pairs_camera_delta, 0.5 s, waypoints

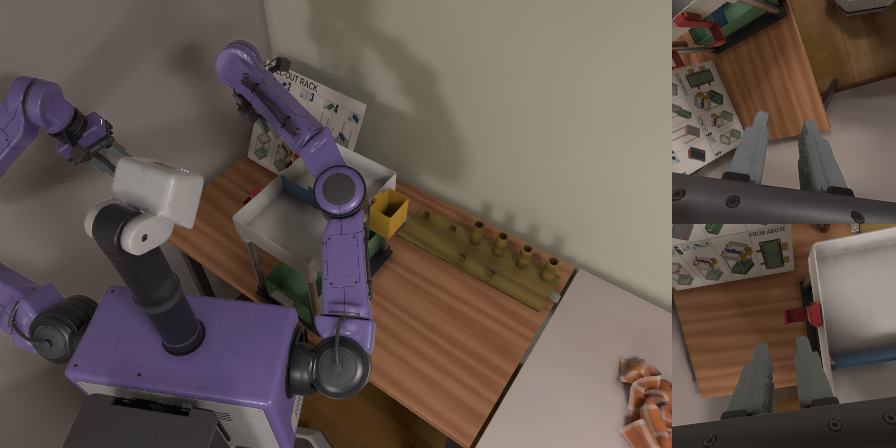R -144 -215 1208, 21 45 87, 79 44 -42, 24. L -443 -120 1097, 38 45 81, -86 49 14, 30. Base. Camera 1186, -5 -63 -77

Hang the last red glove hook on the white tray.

done
